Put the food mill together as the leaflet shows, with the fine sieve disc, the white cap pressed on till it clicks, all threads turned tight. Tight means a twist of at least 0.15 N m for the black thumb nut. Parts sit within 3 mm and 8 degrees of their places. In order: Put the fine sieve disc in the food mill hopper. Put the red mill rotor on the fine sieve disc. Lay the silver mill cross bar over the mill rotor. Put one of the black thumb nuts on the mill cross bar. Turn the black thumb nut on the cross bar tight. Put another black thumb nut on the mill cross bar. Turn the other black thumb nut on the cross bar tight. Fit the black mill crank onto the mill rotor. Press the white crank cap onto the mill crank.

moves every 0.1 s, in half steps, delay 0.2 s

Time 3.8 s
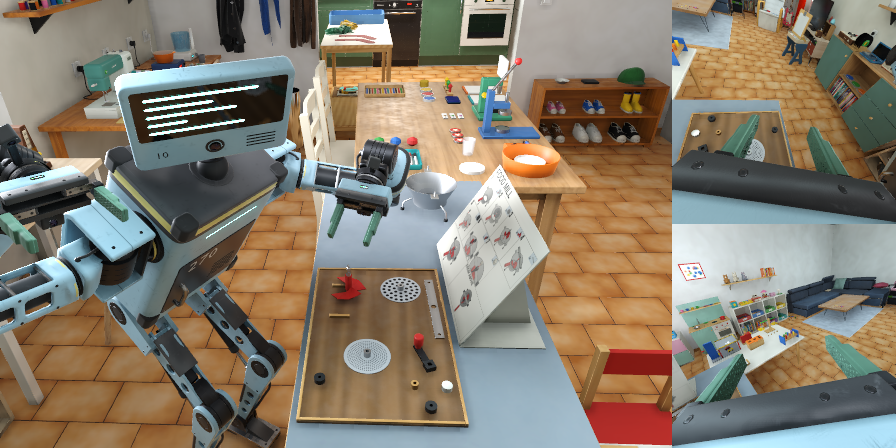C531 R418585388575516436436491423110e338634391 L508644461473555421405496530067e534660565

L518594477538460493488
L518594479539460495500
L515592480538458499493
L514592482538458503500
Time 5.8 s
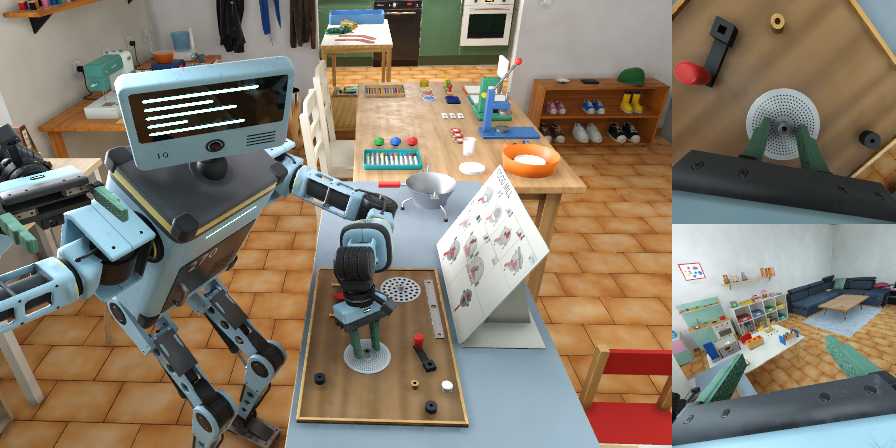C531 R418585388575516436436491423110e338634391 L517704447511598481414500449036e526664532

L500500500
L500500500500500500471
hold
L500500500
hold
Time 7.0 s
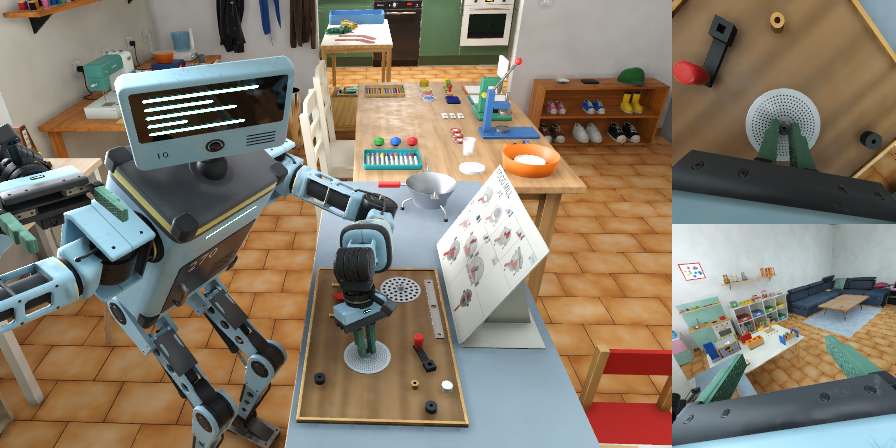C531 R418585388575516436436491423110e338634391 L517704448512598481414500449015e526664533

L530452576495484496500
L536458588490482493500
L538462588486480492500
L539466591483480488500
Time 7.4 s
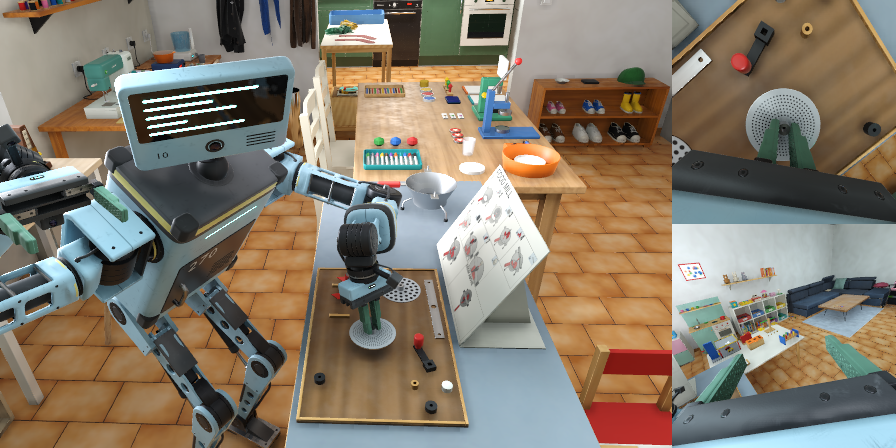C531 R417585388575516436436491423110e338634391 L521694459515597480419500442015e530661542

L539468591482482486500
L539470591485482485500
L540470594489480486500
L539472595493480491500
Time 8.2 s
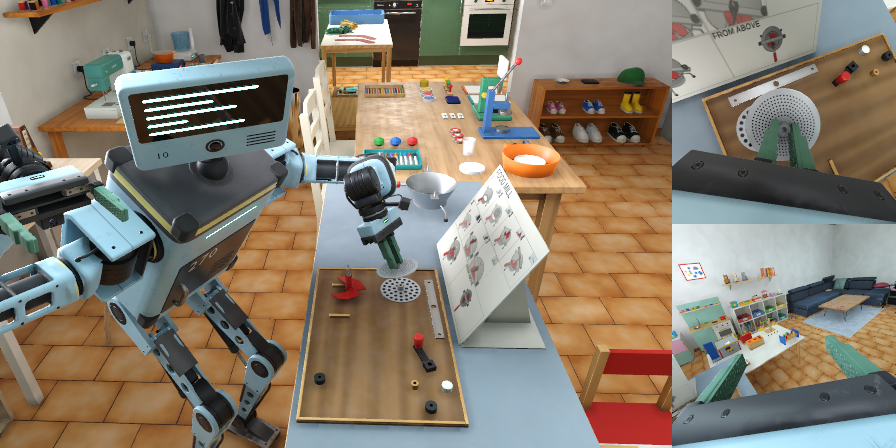C531 R418585388575516436437491423110e338634391 L538680500539587470439500421015e532657588

L536480598505478498500
L536482598505480498500
L538480599505480498500
L537482601505478498500
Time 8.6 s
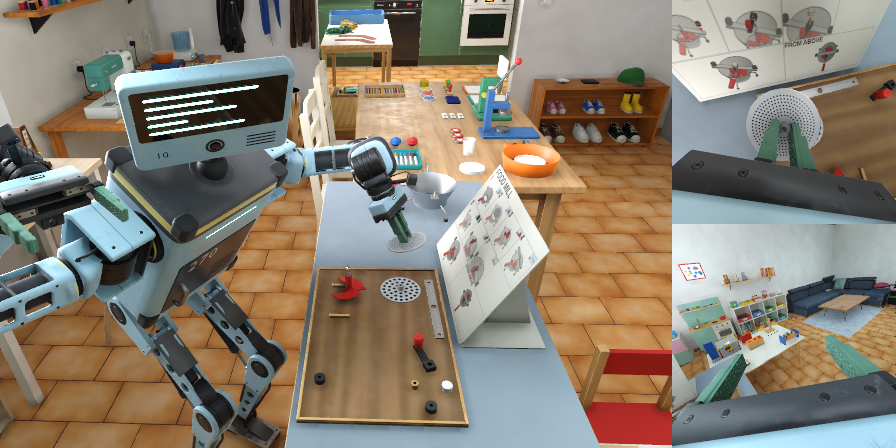C531 R418585388575516436436491423110e338634391 L547674525546587480455504411015e522650611

L535484600505478498500
L536484598504480500500
L538484599504480500500
L535486600504480502500
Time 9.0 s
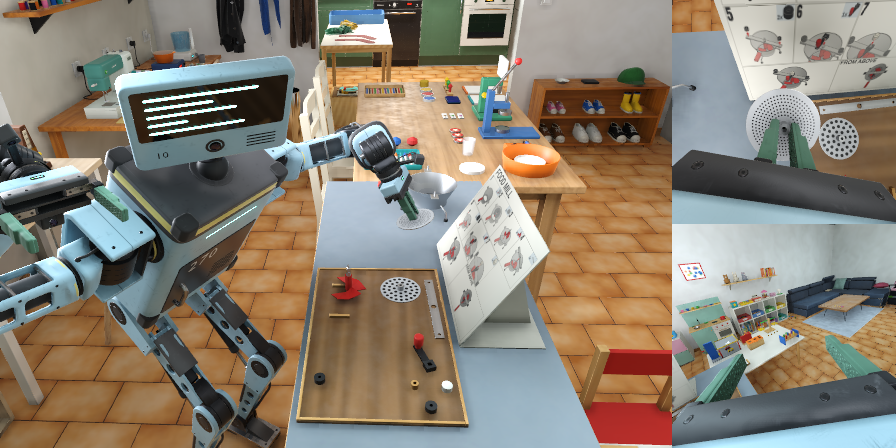C531 R418585388575516436436491423110e338634391 L555670547549587491470507405015e511645625

L535488600505480504500
L533492599502480510500
L531494599500482515500
L531496599496482520500
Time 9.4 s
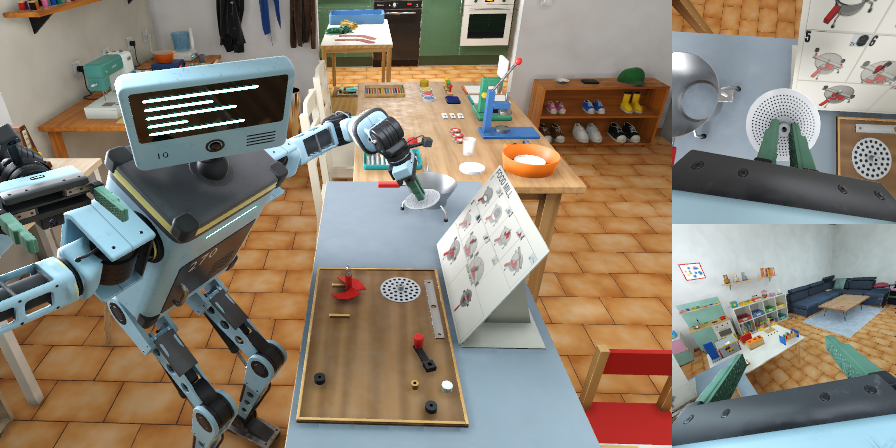C531 R417585388575516436436491423110e338634391 L563668569547588501484509402015e500639634

L530498596495482522500e487498510
L530502596493484521500e494504504
L532506597494482519500
L531516594494482515500
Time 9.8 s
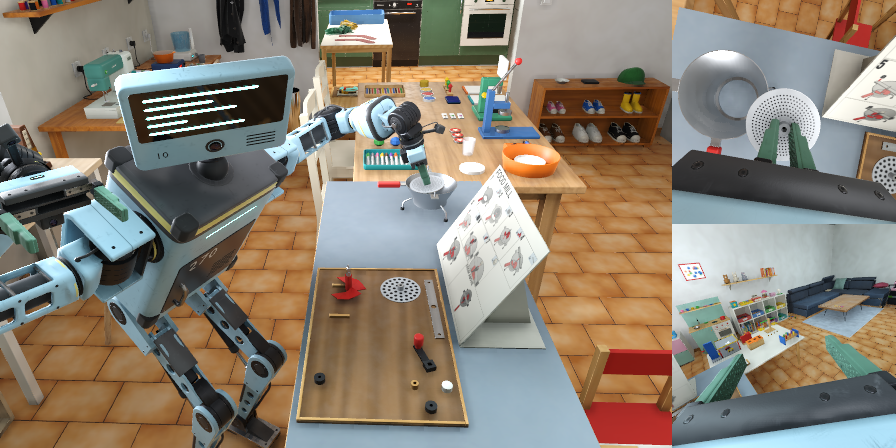C531 R417585388575516436436491423110e337634391 L570667591532595503496504400015e495638637

L529524589496484509500
L522534566498486504500
L514538539500488500500
L505524518
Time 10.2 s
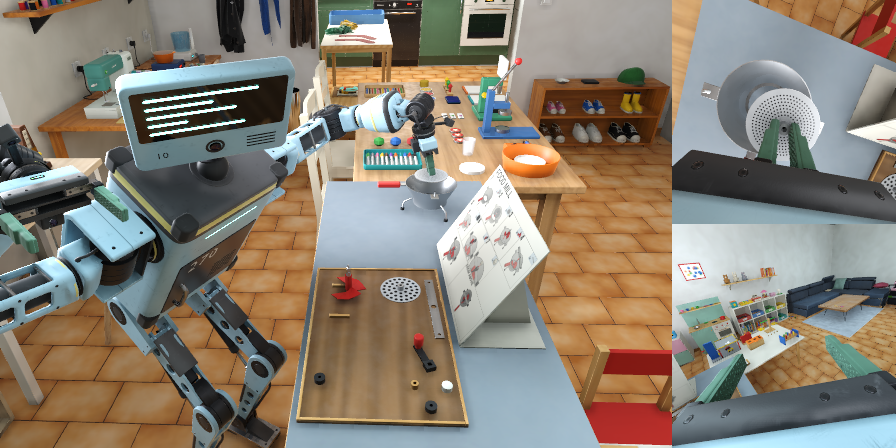C531 R418585388575516436436491423110e337634391 L576671612522598501509499400015e495638637

hold
L501500498
L501500498
L500502500
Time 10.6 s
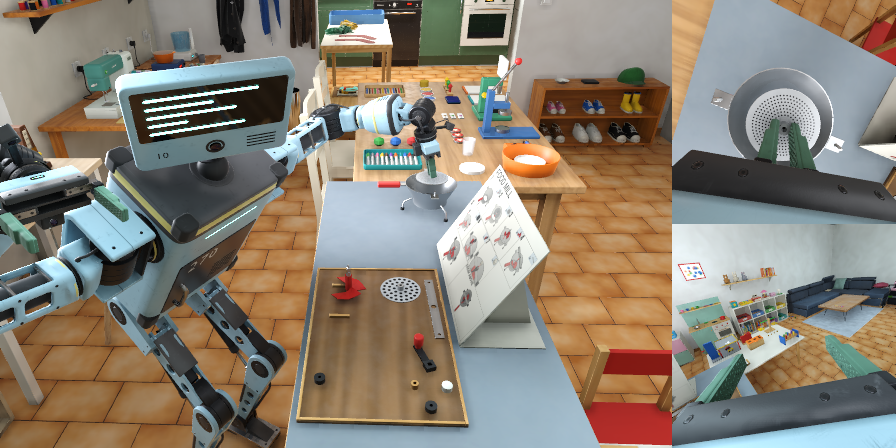C531 R418585388575516436436491423110e337634391 L577676615522597503513500401015e494638638

L499512502
L499526502
L499540502
L497546501
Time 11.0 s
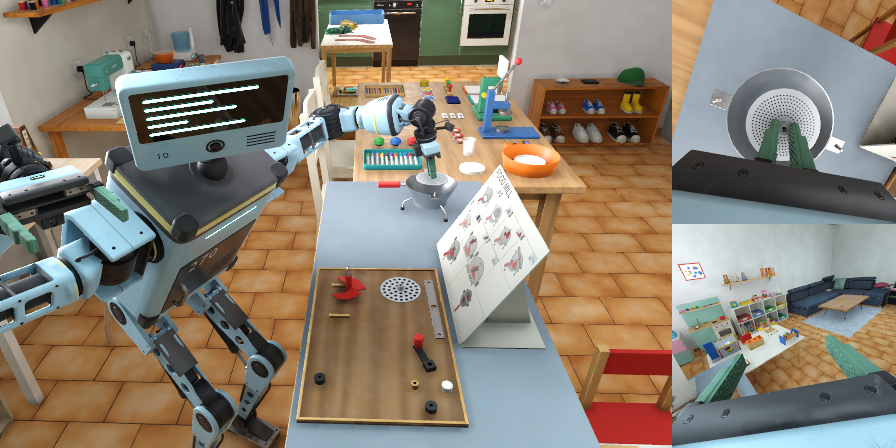C531 R418585388575516436436491423110e337634391 L578677615522597503513500401015e494638638

L497548501501500498500
L499548502
L500542500
L500532500
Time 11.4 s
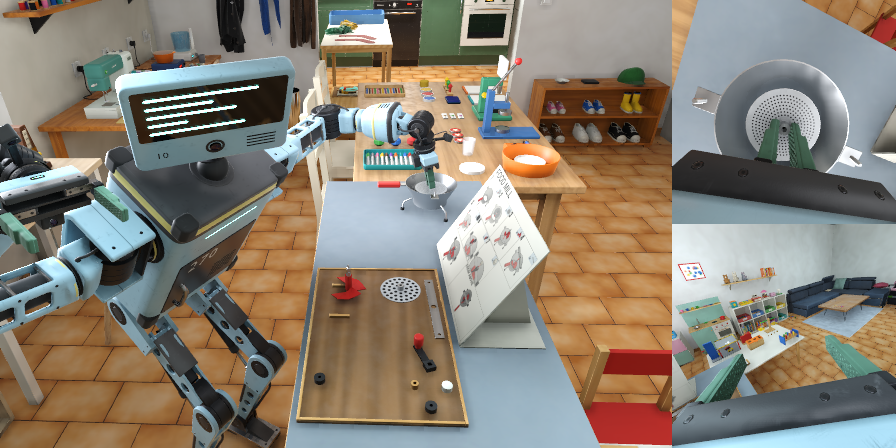C531 R418585388575516436436491423110e337634391 L577687615523597503513500401015e492637639

L500522500
L500514500
L500512500
L500514500
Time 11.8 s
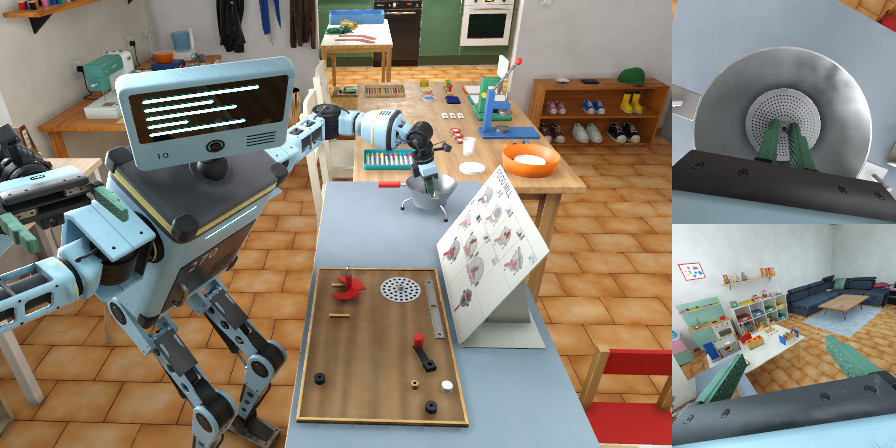C531 R418585388575516436436491423110e337634391 L577695616523597503513500401015e492637639

hold
hold
hold
hold
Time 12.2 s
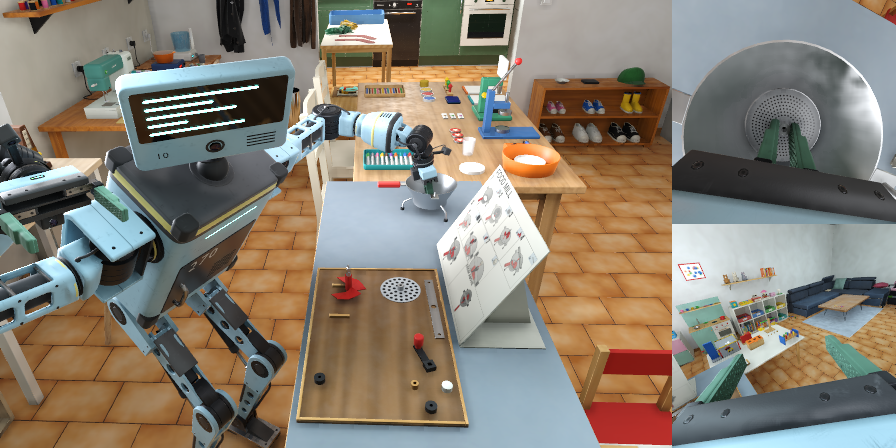C531 R417585388575516436436491423110e337634391 L577697616523597503513500401015e492637639

hold
L499502502
hold
hold
L500502500500500500515
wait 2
L500500500
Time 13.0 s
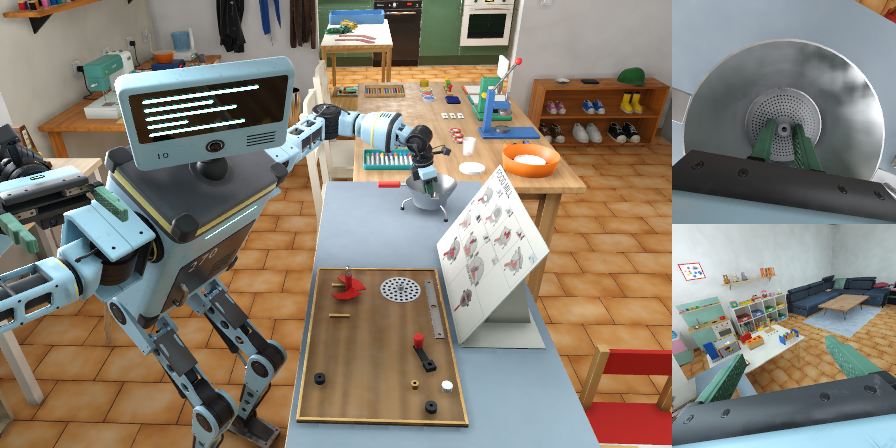C531 R418585388575516436436491423110e337634391 L577697616523597503513500401030e492637639

L500484500500502500500
L499458497500506500500e497506503
L491434485500514500500
L478420466501524498500
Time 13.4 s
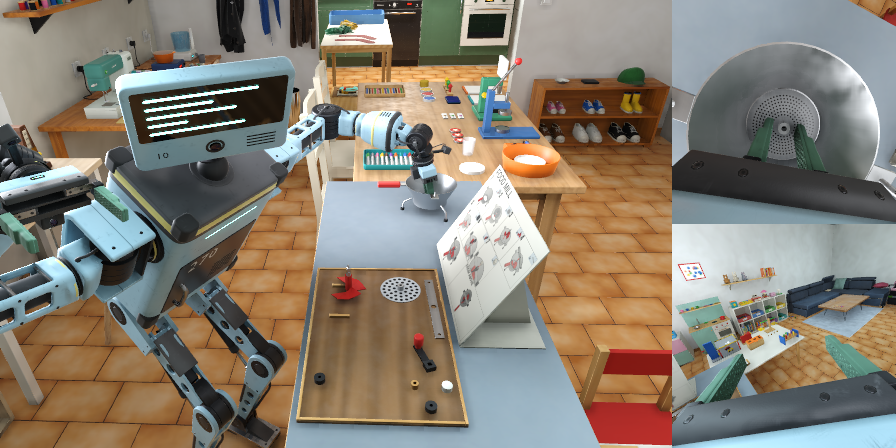C531 R418585388575516436436491423110e337634391 L577693616523597502511500401030e492637639

L466422448503530497503
L455434433504532495500
L450450424505532493500
L446462418506532492500
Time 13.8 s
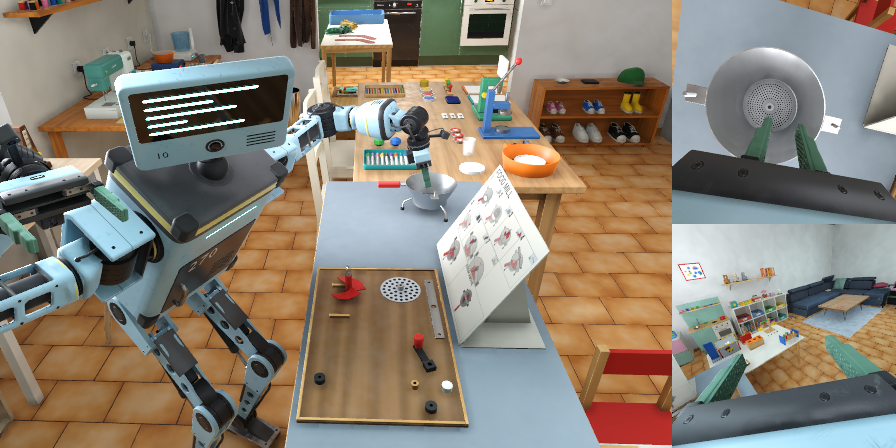C531 R417585388575516436436491423110e337634391 L570677605526597499490502401033e489636640

L445472415508530492503
L443478414508530492500e507510499
L442484412504532495500
L441488409502532496500
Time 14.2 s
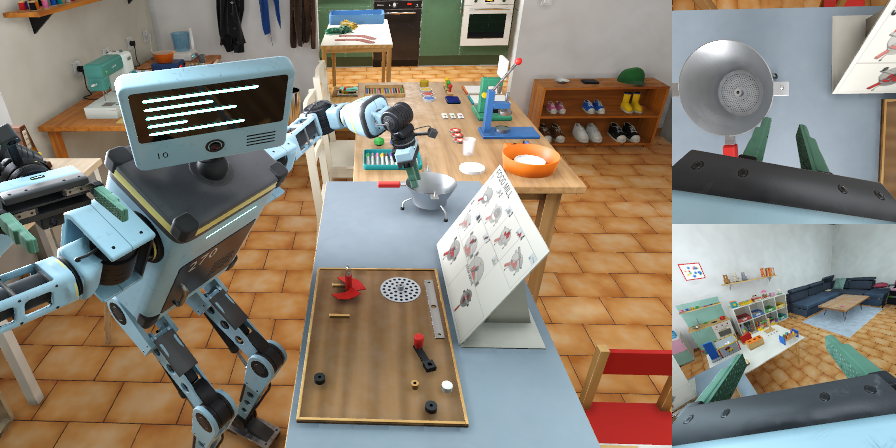C531 R417585388575516436436491423110e337634391 L558669586532595498467510406036e488636641

L439492408501532498500
L439496408502532501500
L439500408500532500504
L439502408499534502500
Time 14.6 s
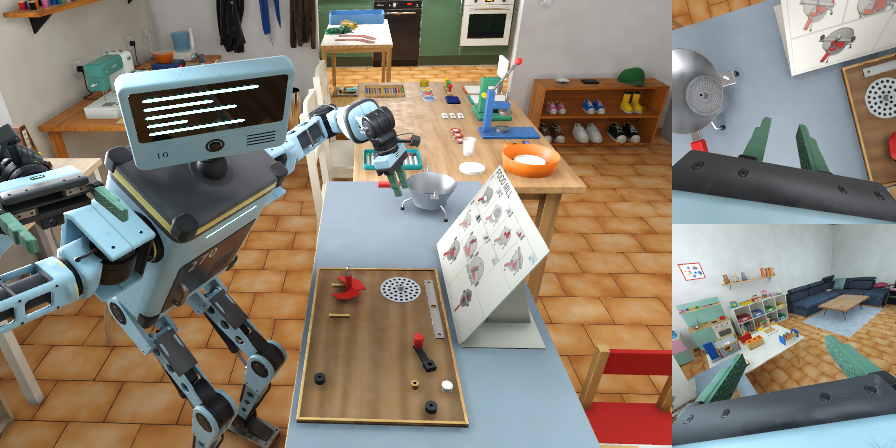C531 R417585388575516436436491423110e338634391 L545667566533594492445512417036e495638637

L439504410498534506500
L438506408497534507500
L438510408498534510500
L439512410498536510500e569522427
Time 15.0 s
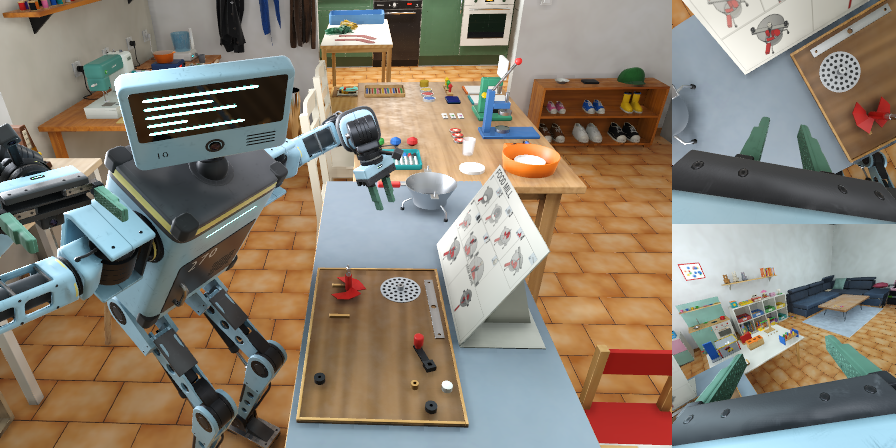C531 R417585388575516436436491423110e338634391 L533668549529595484428511432040e505641630

L438514412499536513503e564516417
L438518412500534511500
L441526411499534508500
L442532412499534506500
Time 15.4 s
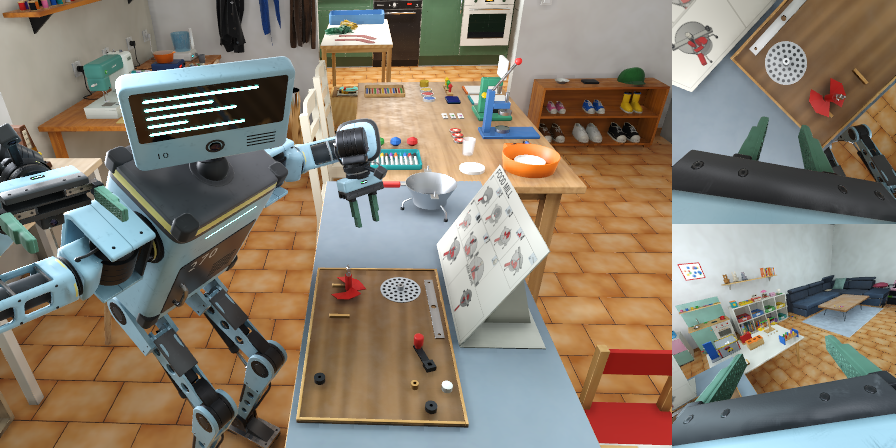C531 R417585388575516436436491423110e337634391 L519670529516596478412504453043e520646614

L453534427500530504500
L467536446499524502500
L483528469497514501500
L495514487499506502500
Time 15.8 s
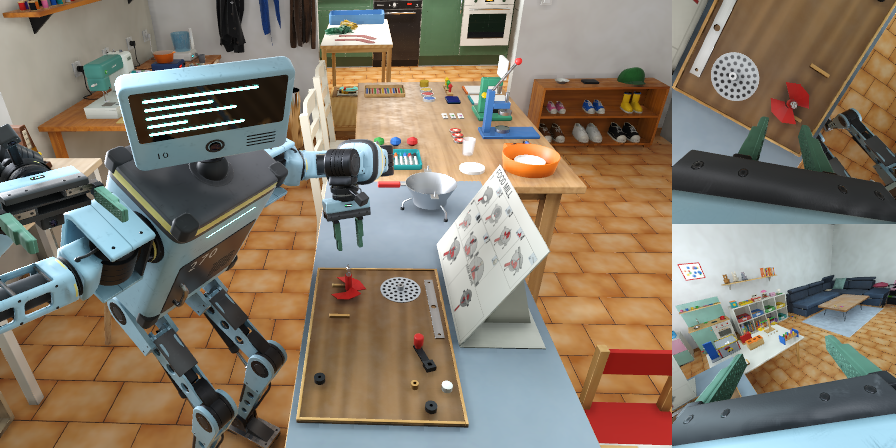C531 R418585388575516436436491423110e337634391 L508678511507597476403501476043e531652592

hold
hold
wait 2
L502516496
L501536492498500499500
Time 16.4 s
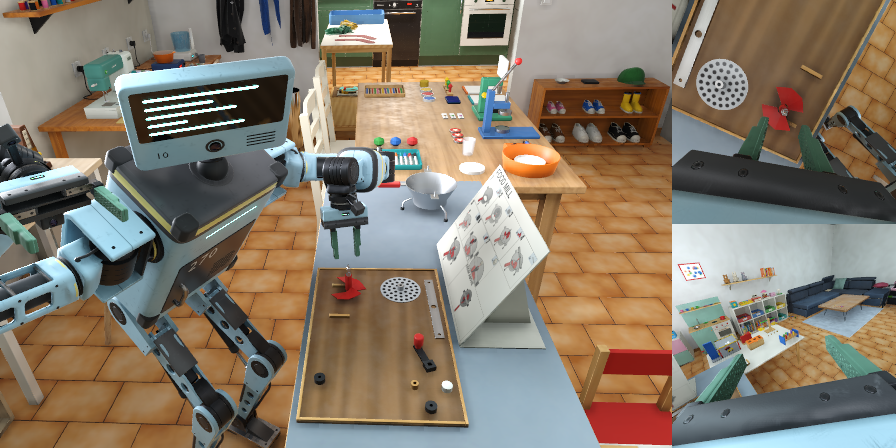C531 R417585388575516436436491423110e337634391 L506681508505597475402500480043e532655588

L500544489
L502544490e496516500
L503544488
L503542488
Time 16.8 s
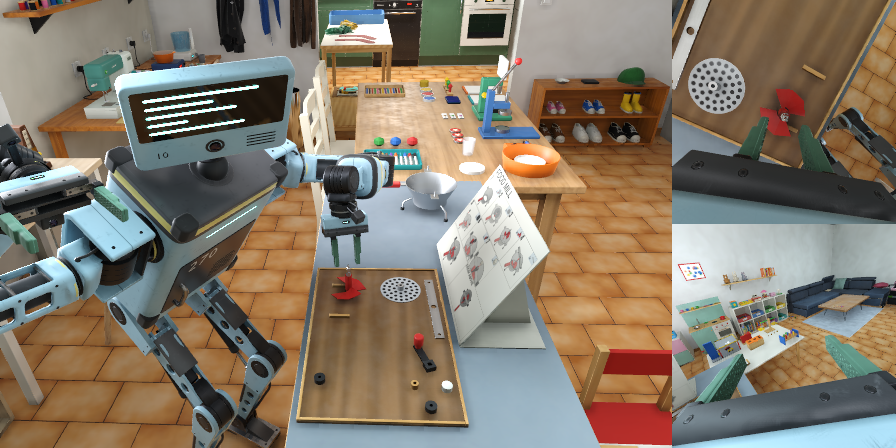C531 R418585388575516436436491423110e337634391 L507688506505597474402500480043e531660588

L500538489
L501530492
L502516496
hold
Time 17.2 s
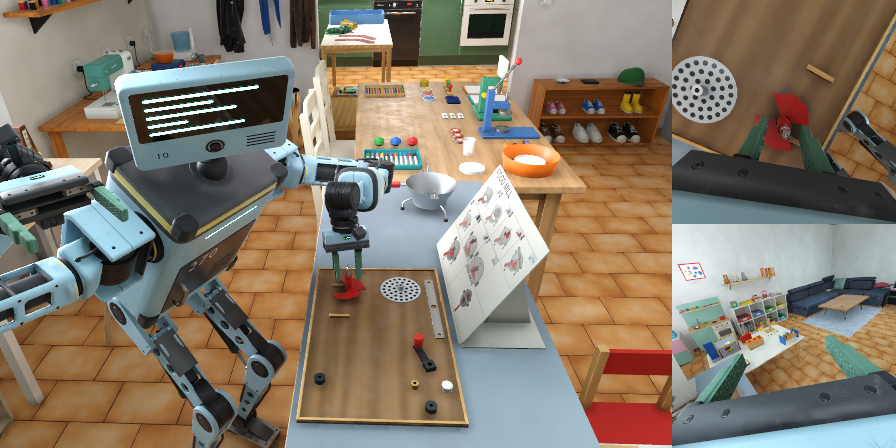C531 R418585388575516436436491423110e337634391 L507697504505597475402500480043e530664588

hold
L500500500500498500466
hold
hold
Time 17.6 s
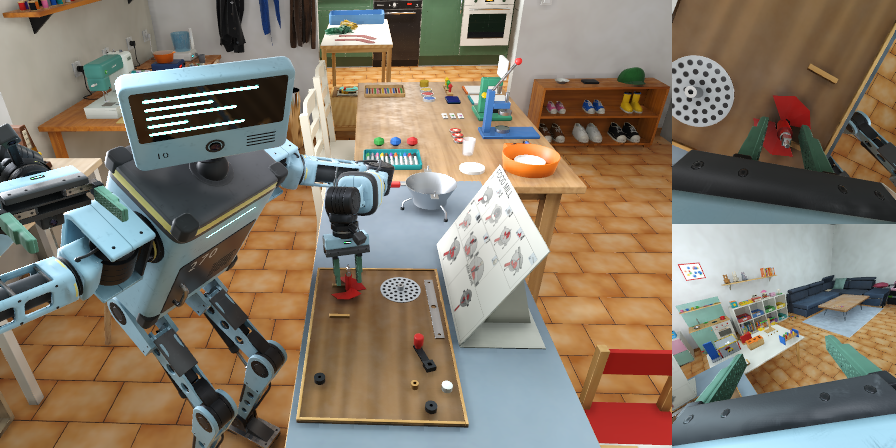C531 R417585388575516436436491423110e337634391 L507698504505597474402500480043e530664588

hold
hold
hold
L503476503
L507452509500494500500
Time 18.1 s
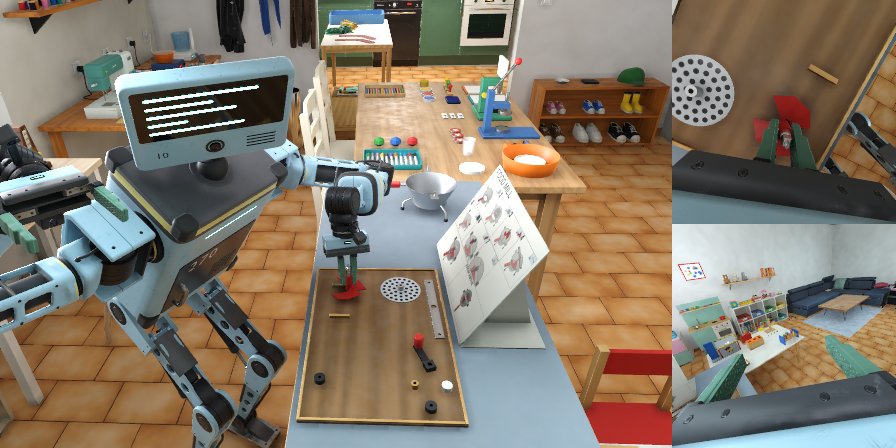C531 R418585388575516436436491423110e337634391 L507698504505597474402500479016e530664588

L522440534500484500500
L540438559500476500500
L550444576502472501500
L554454582502470501500
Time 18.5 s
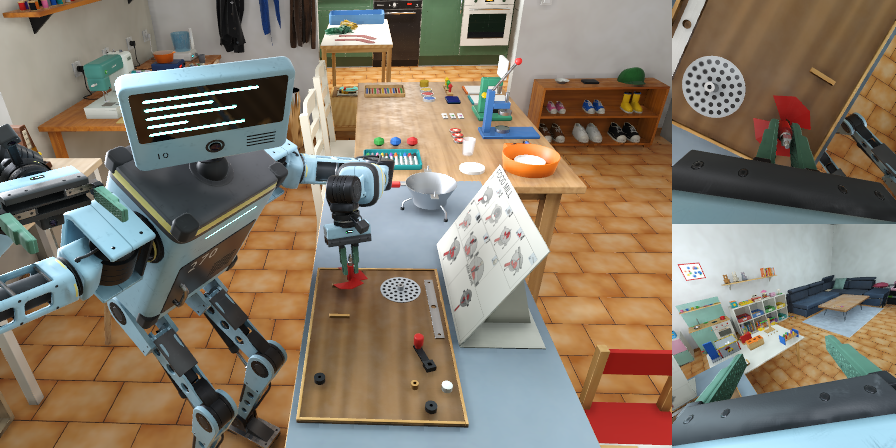C531 R418585388575516436436491423110e337634391 L511688509508596475404500471016e529657595

L556460583500470500500e454458591
L557464586501472498500e447458586
L557466586501472498500
L558468588502470501500
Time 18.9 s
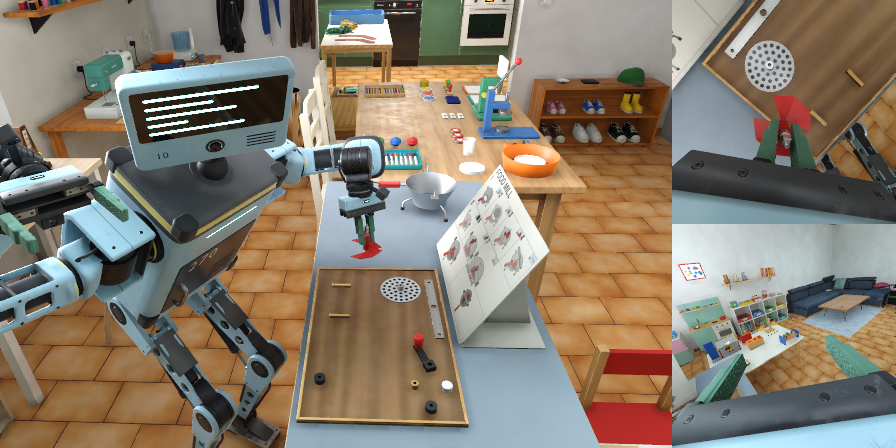C531 R418585388575516436436491423110e338634391 L523678527513596477413500451016e519648615

L557470590502470501500
L557472590500470500500
L557474590500472500500
L557476590500472500500
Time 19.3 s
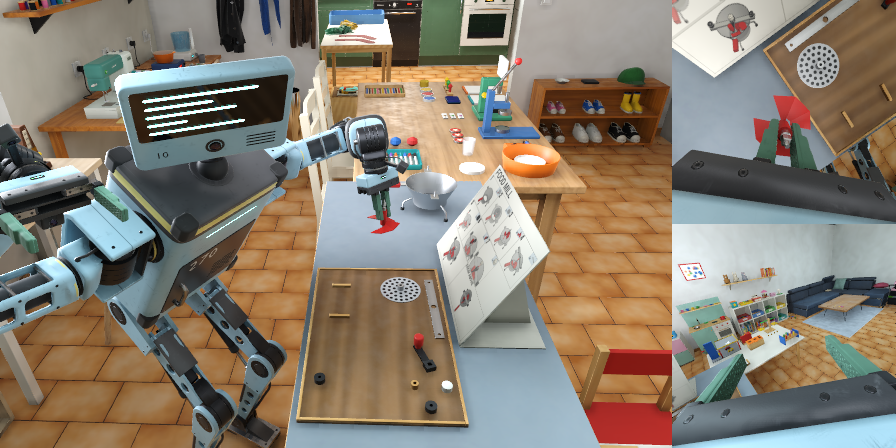C531 R418585388575516436436491423110e338634391 L536671547517597481426500432016e506642630

L559478591501470498500
L559480591503470499500
L557482590502470501500e473492517
L557486590500470500500e477496514
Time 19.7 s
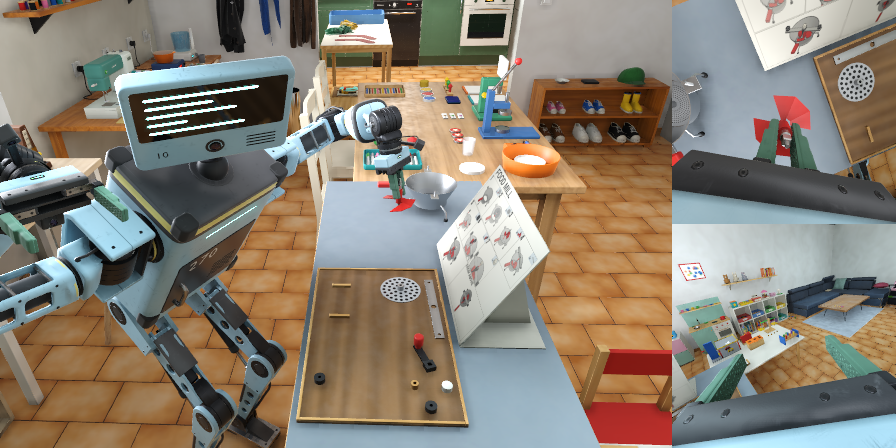C531 R417585388575516436436491423110e338634391 L548665567521597485443500418016e496637637

L558488593501470498500e483498510
L558490593503472499500
L558496593500472500500
L558504593501470498500
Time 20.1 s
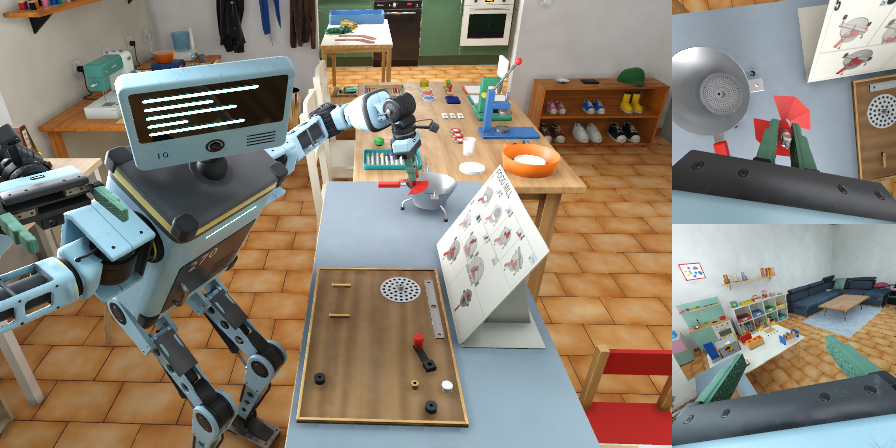C531 R417585388575516436436491423110e338634391 L561662588524597490463499407016e492637639

L557514590501470498500
L553526584503472499500
L539538561503476499500
L522542534500482500500
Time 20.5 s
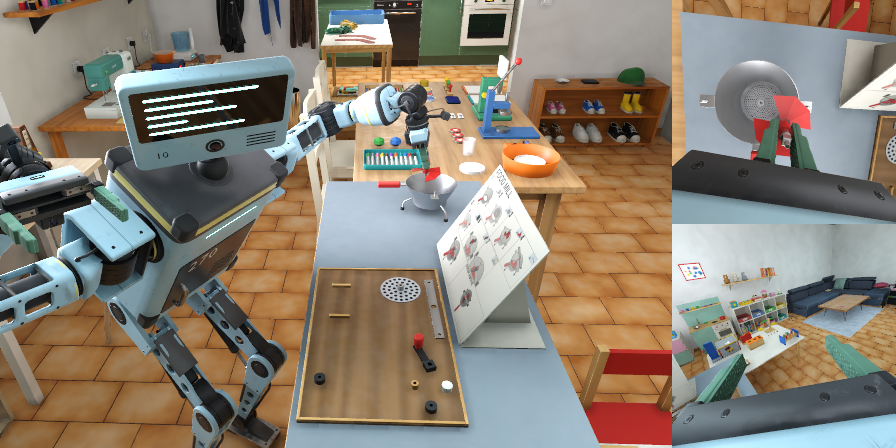C531 R417585388575516436436491423110e338634391 L573664609525597495485499401016e492636638

L509528515500490500500
hold
hold
hold
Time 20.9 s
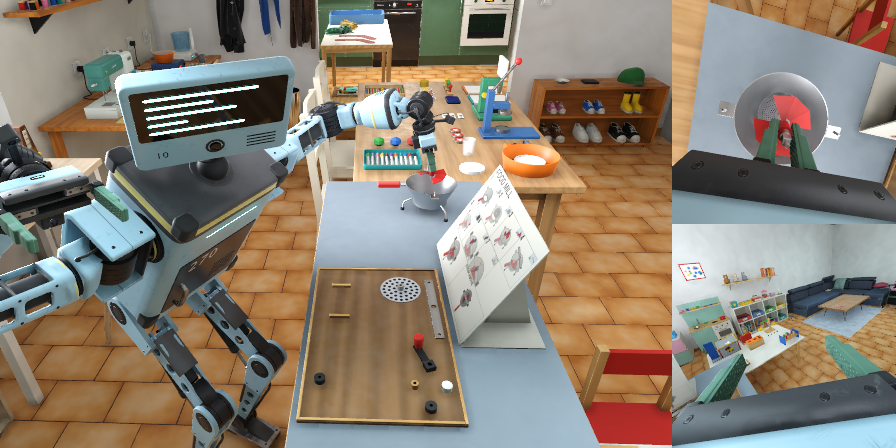C531 R418585388575516436436491423110e337634391 L578671616526597499496499400016e492636639

hold
hold
L501518498
L500536500501500498500
L499550502
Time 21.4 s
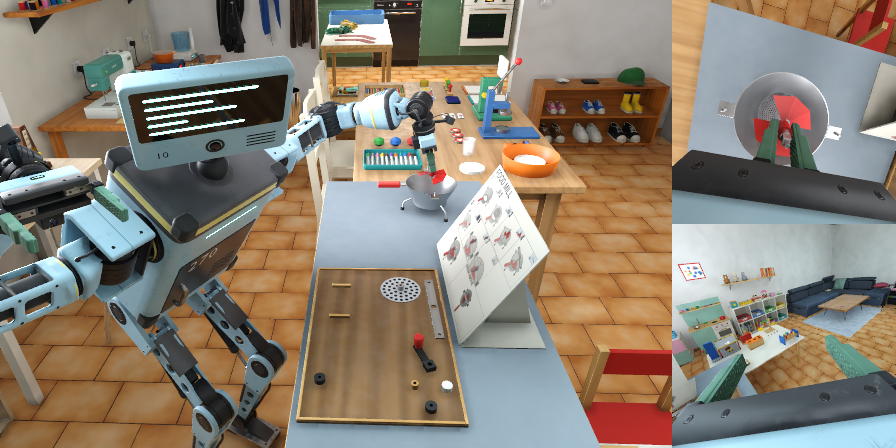C531 R418585388575516436436491423110e337634391 L578671616526597499496500400016e492636639

L499554502e491504505
L500550500
L500540500
L500528500
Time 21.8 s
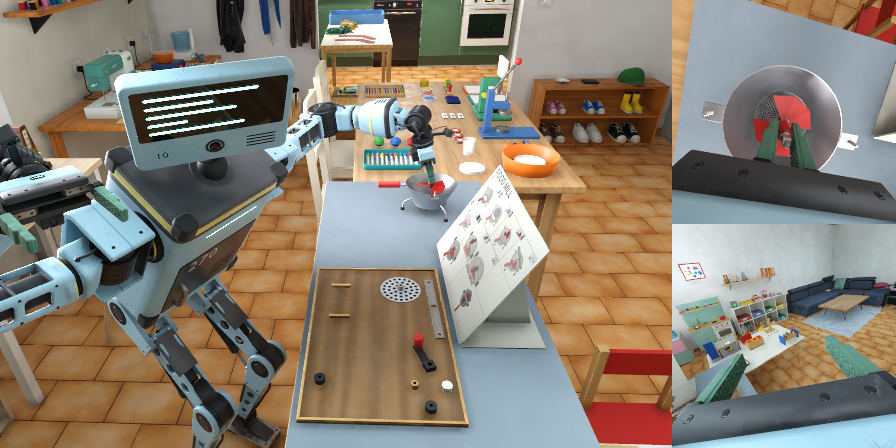C531 R418585388575516436436491423110e337634391 L578684616526596499496500400016e490636640

L500516500
L500514500
L498514499
L498510499
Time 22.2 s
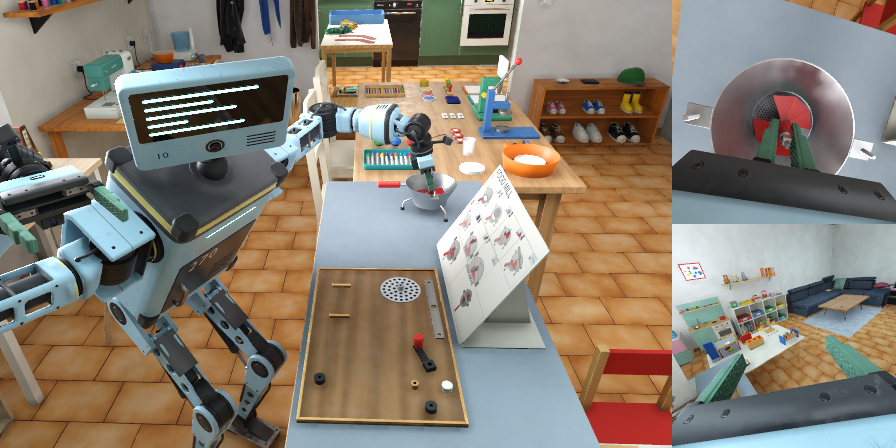C531 R417585388575516436436491423110e337634391 L578689616527596499496500400016e490636640

L500506500
hold
hold
L500502500500500500521
hold
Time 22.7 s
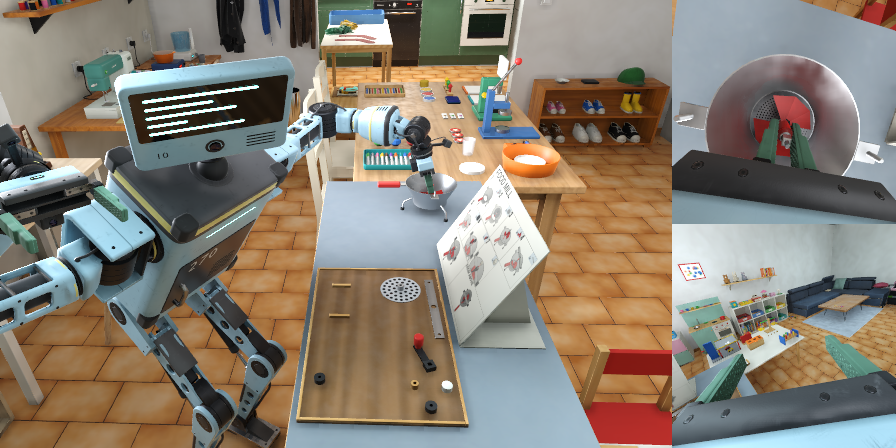C531 R417585388575516436436491423110e337634391 L577690616527596499496500400016e490636640

hold
hold
L500494500
L500474500
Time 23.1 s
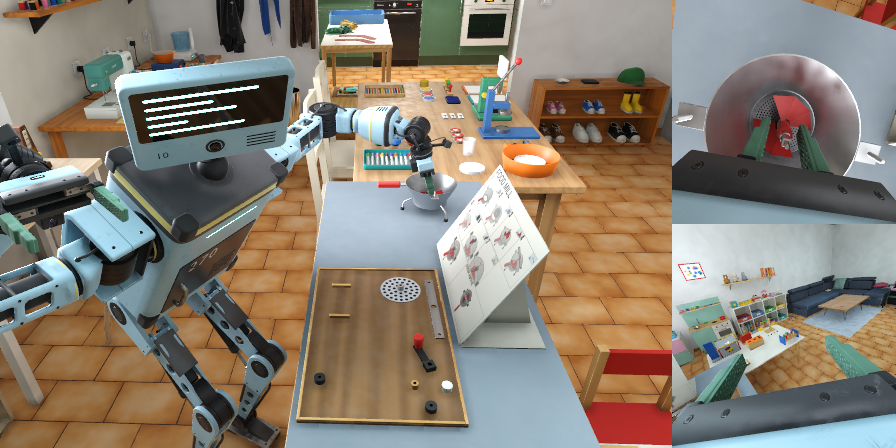C531 R418585388575516436436491423110e337634391 L577690616527596499496500400037e490636640

L500452500
L500438500
L500432496500502500497
L497436471501512498500
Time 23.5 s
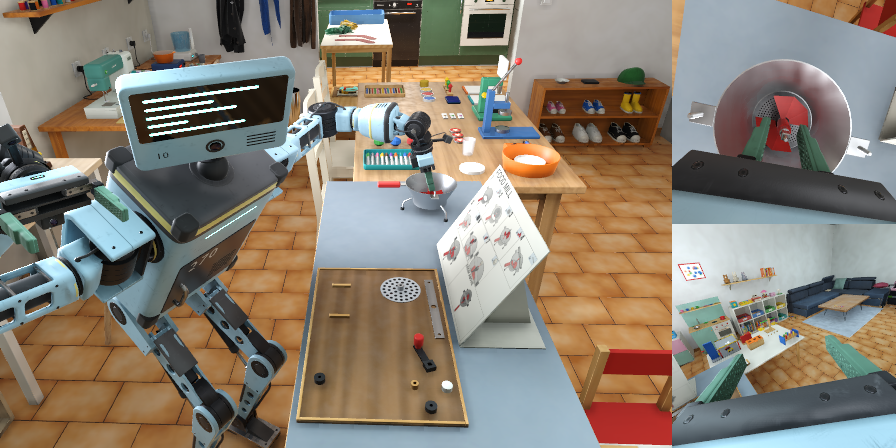C531 R418585388575516436436491423110e337634391 L577683616527596499496500400037e490636640

L492446442502524496500
L488466416502530494500
L487484400503532493495
L485498393504534491500
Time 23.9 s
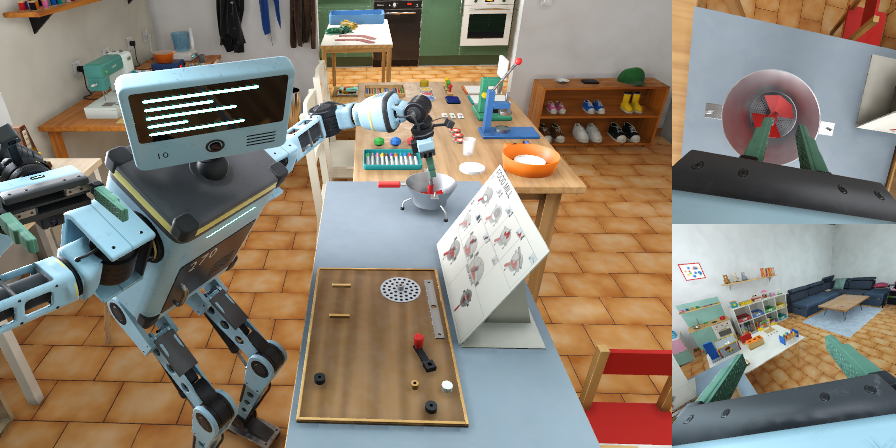C531 R417585388575516436436491423110e337634391 L576670607529596496484501401034e493636638

L485504393505534489500
L485508393507532490500
L485508393507532490495
L484512395507532490500
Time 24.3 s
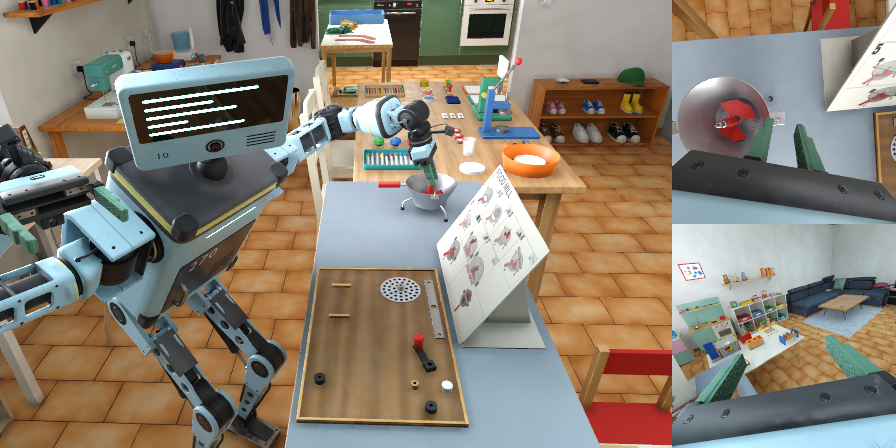C531 R418585388575516436436491423110e337634391 L573669586533594493462506408029e497638636

L484516395504532491497
L483518394502532494500e548524460
L483520394501534498497e549520453
L483520393498536499500e548518449
